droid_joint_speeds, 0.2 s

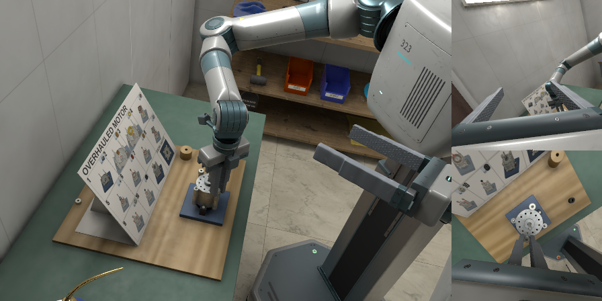R joints 64 33 -86 113 -114 89 155, 502 -118 948, 0 0 -100, -97 -26 0, 15. L joints 30 27 24 143 -85 85 -15, 460 189 1391, 48 -87 -7, -85 -45 -27, 128. Torso joints 876. Base. Camera 840 540 1783, -34 -65 -68, -93 35 13

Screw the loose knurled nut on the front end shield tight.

[0.16, 0.01, -0.21, 0.00, 0.07, -0.15, -1.53, 0.76, 0.00, 0.00, 0.00, 0.00, 0.00, 0.00, 0.00, 0.00, 0.000, 0.000, 0.000, 0.00]
